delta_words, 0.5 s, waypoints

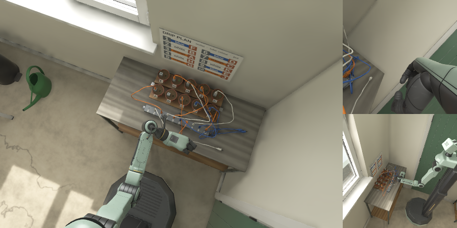R 89 1367 155, 44 85 -28, 79 -52 -33, 13, tips 23 34 129, 23 79 131, 7 53 90, -13 49 80. Base. Camera 1519, 0 97 24, 100 0 0

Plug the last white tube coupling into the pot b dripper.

R right 54 down 21 near 41 tipaway 17 cw 28 tipright 5 close 1t500500500i501499500m500500501r500500500 B500500500
